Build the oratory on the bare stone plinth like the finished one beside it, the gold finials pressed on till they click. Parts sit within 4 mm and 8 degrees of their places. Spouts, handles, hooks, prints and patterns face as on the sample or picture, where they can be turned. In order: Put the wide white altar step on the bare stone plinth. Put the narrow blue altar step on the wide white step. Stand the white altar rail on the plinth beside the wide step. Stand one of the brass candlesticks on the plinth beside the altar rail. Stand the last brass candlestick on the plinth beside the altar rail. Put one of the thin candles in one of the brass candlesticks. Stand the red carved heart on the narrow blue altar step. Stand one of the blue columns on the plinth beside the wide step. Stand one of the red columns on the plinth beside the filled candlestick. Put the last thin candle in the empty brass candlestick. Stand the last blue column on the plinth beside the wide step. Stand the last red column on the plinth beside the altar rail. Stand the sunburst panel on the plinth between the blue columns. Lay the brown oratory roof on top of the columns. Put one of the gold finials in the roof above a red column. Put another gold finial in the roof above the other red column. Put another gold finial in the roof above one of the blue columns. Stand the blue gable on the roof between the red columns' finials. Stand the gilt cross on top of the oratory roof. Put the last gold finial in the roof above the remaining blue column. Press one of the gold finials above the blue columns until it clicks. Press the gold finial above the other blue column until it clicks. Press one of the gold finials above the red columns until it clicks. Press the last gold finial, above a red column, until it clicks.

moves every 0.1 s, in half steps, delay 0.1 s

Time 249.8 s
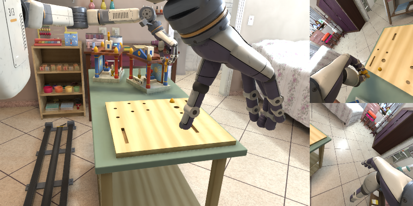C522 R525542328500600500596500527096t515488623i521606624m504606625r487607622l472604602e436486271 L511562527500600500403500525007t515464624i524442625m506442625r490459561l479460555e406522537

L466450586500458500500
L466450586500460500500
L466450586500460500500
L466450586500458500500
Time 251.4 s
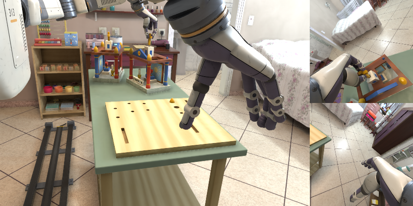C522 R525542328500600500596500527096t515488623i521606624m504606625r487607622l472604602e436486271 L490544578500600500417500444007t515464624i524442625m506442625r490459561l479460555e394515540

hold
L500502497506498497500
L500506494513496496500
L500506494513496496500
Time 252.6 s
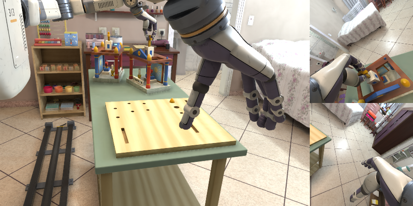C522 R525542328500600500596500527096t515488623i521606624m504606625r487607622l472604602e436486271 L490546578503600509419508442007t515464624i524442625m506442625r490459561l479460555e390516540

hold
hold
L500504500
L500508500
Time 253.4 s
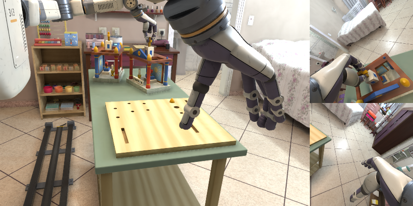C522 R525542328500600500596500527096t515488623i521606624m504606625r487607622l472604602e436486271 L490549578503600509419508442007t515464624i524442625m506442625r490459561l479460555e389517540

hold
L500500500t500498500i500501500m500501500
Lt501500500i500500501m500500501
Lt500502500i500498500m500498500
Lt500504500i500496500m500496500
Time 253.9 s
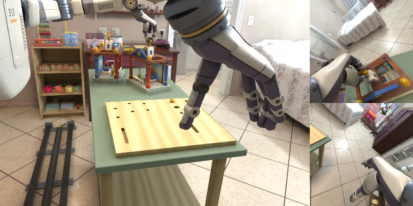C522 R525542328500600500596500527096t515488623i521606624m504606625r487607622l472604602e436486271 L490549578503600509419508442008t515465625i524442626m506441626r490459561l479460555e389517540

Lt500508499i500492499m500492499r500500501l500500501
Lt500507500r500500502l500500502
Lm500496500
Lr500500502l500500502
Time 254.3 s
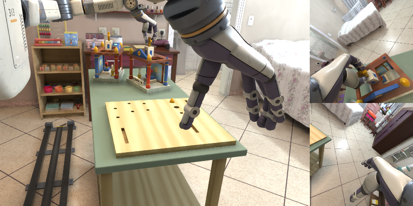C522 R525542328500600500596500527096t515488623i521606624m504606625r487607622l472604602e436486271 L490549578503600509419508442023t515472624i524434625m506434625r490459562l478460556e389517540

Lr500500502l500500502
hold
L500492500r500500502
L500480500l500501501
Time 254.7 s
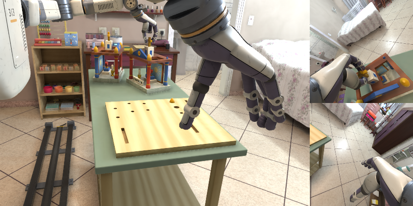C522 R525542328500600500596500527096t515488623i521606624m504606625r487607622l472604602e436486271 L490549578503600509419508442025t515473625i524433625m506433625r490459564l478460558e389517540

L500464500r500501501
L500450500r500501501l501501501
L500450500
L501456499
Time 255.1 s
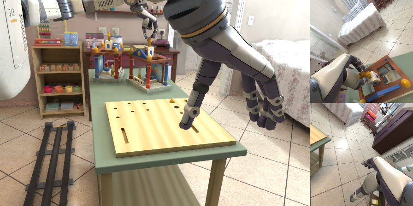C522 R525542328500600500596500527096t515488623i521606624m504606625r487607622l472604602e436486271 L490541578503600509419508442025t515473625i524433625m506433626r490460566l479461559e391515540

L500472500
L500486500
hold
hold
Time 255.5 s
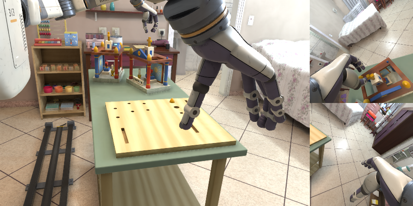C522 R525542328500600500596500527096t515488623i521606624m504606625r487607622l472604602e436486271 L490536578503600508419508442025t515473625i524433625m506433625r490460566l479461560e392514540

hold
Lt499504501i499494502m499504497
Lt499515502i497481503m499516486
Lt500529501i496471501m499523467
Lt501533498i493469497m500517461
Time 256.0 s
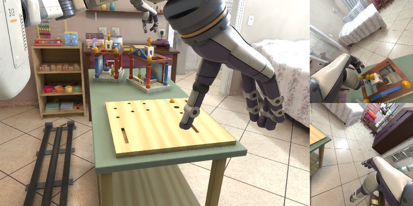C522 R525542328500600500596500527096t515488623i521606624m504606625r487607622l472604602e436486271 L490536578503600509419508442040t514488627i522415628m505450610r490460566l479461560e392514540

Lt501525496i494479495m501506466
hold
Li498497499m501500492
hold
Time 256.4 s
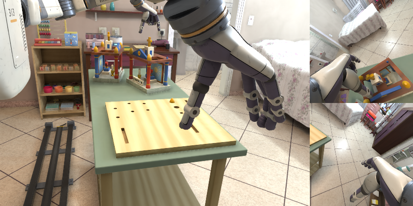C522 R525542328500600500596500527096t515488623i521606624m504606625r487607622l472604602e436486271 L490536578503600509419508442071t515512623i516395624m506456576r490460566l479461560e392514540

hold
L504508490500498500500t500486502i500512502m500500499
L512518475t500484501
L521534455499496501500t500486499i500513500
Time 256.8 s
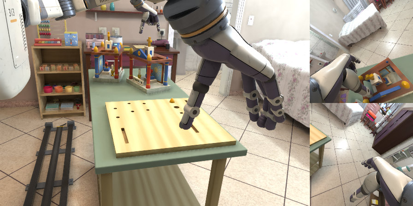C522 R525542328500600500596500527096t515488623i521606624m504606625r487607622l472604602e436486271 L491538576503600508420508441056t515501625i515404626m507456575r490460566l479461560e392514540

L528542440499496501500t500491494i500511492e511506497
L535554427496496501500t500490487i500512487e517508497
L538560419497494500500t501490484i501511483e524510496
L540564414496494501500t501490487i501510489e531512495
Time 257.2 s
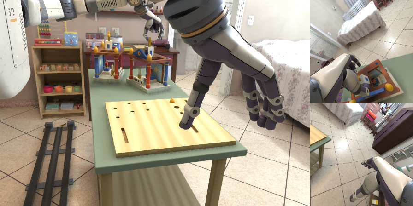C522 R525542328500600500596500527096t515488623i521606624m504606625r487607622l472604602e436486271 L498548562502600507422506438034t516487613i516420613m506456574r490460566l479461560e395516540

L541562413496494501500t500497497i500500499
L540562414496494501500t499497499i500501499m500500498r500500498l500500498
L541562413497494500500t500495499i500504499m499500500r499500500l500500499
L541564413497494500500t500499498i501503497m500500499r500500499
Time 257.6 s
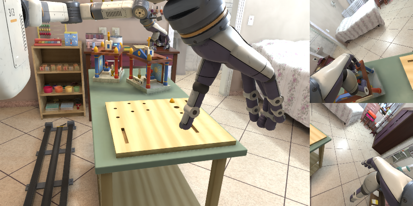C522 R525542328500600500596500527096t515488623i521606624m504606625r487607622l472604602e436486271 L505559547501600505424504435028t516483608i516423609m506456573r490460565l479461559e401518538

L541562413496494501500t500498499i500503499m500500498r500499498l500500499
L540564414496494501500t500501500i500501500m500500501r500500501l500500501
L538564416496494501500t500499500i500503500m500500499r500500499l500500499
L537570417497494500500t501498499i500501500m500500502r500500502l500500501e559526471
